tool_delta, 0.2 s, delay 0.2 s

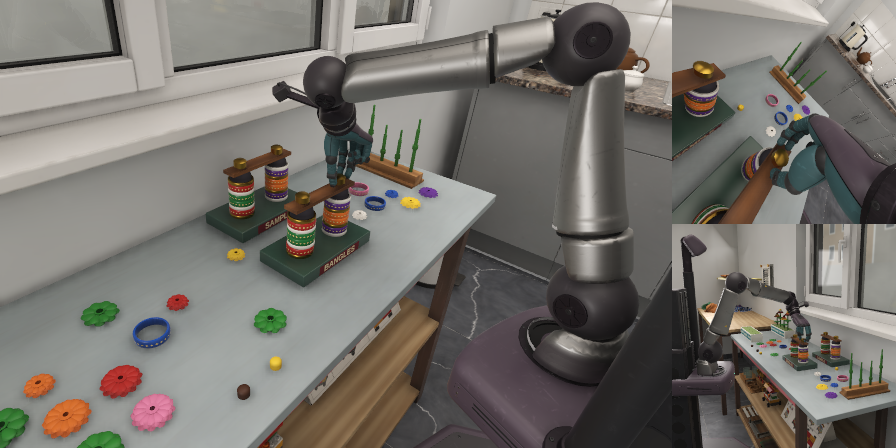R 36 375 788, 0 100 0, 43 0 90, 36, tips 15 21 124, 24 72 125, 6 73 125, -10 40 65, -22 40 58. Base. Camera 536, 4 53 85, 100 -8 0

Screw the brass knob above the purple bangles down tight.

R500500500499500396501t500500500i500501500m500500500r500500502l500499501 B500500500
